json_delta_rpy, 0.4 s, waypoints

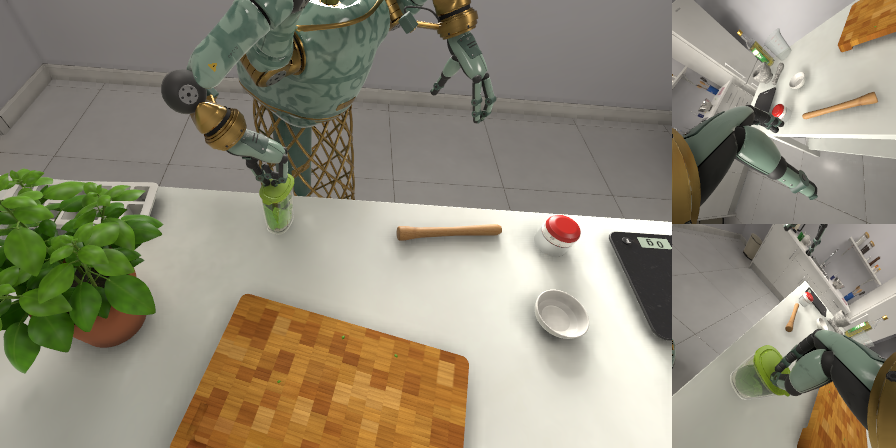R 287 -341 1016, 0 1 -100, 72 70 1, 0, tips 13 33 103, 14 46 103, 5 37 58. L 403 -5 1090, 0 0 -100, -100 0 0, 81, tips 13 10 103, 18 -89 104, 3 -89 105. Camera 677 -586 1505, -41 44 -80, 68 73 6

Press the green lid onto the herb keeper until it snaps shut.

{"right": {"position": {"x": -17.3, "y": 11.6, "z": 56.8}, "rotation": {"roll": 0.0, "pitch": -0.1, "yaw": 0.0}, "grip": 0.35, "thumb": {"thumb_x": -0.2, "thumb_y": -25.1, "thumb_z": 1.9}, "index": {"index_x": -0.9, "index_y": 24.6, "index_z": 1.9}, "middle": {"middle_x": 0.0, "middle_y": -0.2, "middle_z": 4.0}}, "left": {"position": {"x": -0.1, "y": 0.0, "z": 0.0}}}
